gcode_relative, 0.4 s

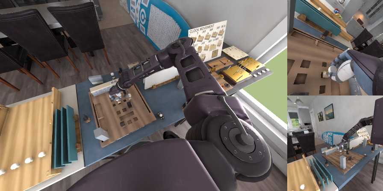R 473 -6 86, -1 0 -100, 46 89 -1, 17, tips 13 25 104, 20 55 106, 5 55 105, -9 36 47, -18 35 43. Base. Head -25 58. Camera 114 -31 626, 48 -22 -85, -42 -91 0

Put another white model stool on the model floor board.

G91 G1 X-0.4 Y-1.1 Z0.5 A0.0 B0.0 C0.0 S2.5
